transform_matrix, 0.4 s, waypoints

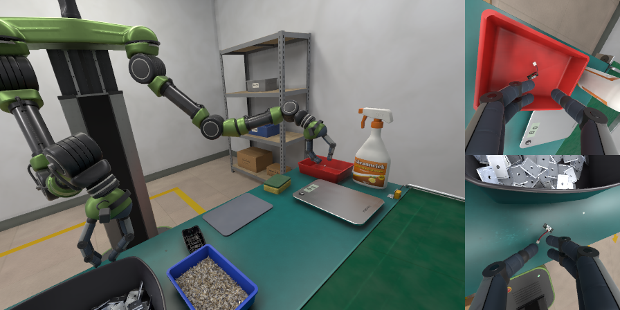R 601 -114 49, 15 -34 -93, -16 -94 31, 12, tips 0 -15 145, 12 14 147, -12 14 147. L 668 658 71, 37 1 -93, 90 24 36, 25, tips 0 22 146, 12 -21 147, -12 -20 146. Camera 1085 -80 390, -77 55 -33, 60 79 -9
right matrix: 0.976 -0.155 0.154 0.601 -0.096 -0.936 -0.337 -0.114 0.196 0.314 -0.929 0.049; gripper: 0.012; thumb: 0.000 -0.015 0.145; index: 0.012 0.014 0.147; middle: -0.012 0.014 0.147
left matrix: -0.229 0.899 0.373 0.668 0.970 0.244 0.008 0.658 -0.084 0.363 -0.928 0.071; gripper: 0.025; thumb: 0.000 0.022 0.146; index: 0.012 -0.021 0.147; middle: -0.012 -0.020 0.146

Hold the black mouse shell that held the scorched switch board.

right gripper: 0.013; index: 0.012 0.013 0.146
left matrix: 0.105 0.889 0.446 0.653 0.972 -0.186 0.143 0.524 0.210 0.419 -0.883 0.097; gripper: 0.073; thumb: 0.000 0.046 0.146; index: 0.012 -0.045 0.147; middle: -0.012 -0.045 0.146
